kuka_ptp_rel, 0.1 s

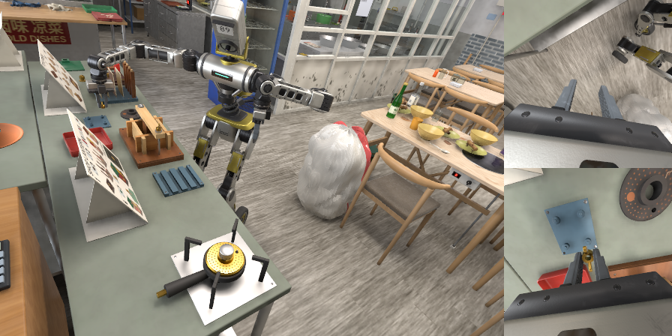R joints 80 81 -82 90 -92 88 -50, 406 -491 912, 1 -1 -100, -86 52 -1, 20. L joints 114 75 -95 122 -75 102 -22, 341 310 1031, 0 0 -100, -94 -34 0, 42. Torso joints 384. Base. Camera 1343 666 1603, -77 -26 -58, -42 89 16

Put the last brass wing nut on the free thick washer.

R: PTP_REL {A1 1.03, A2 0.00, A3 1.25, A4 4.92, A5 0.69, A6 2.30, A7 4.91}
R: GRIP(0.0)
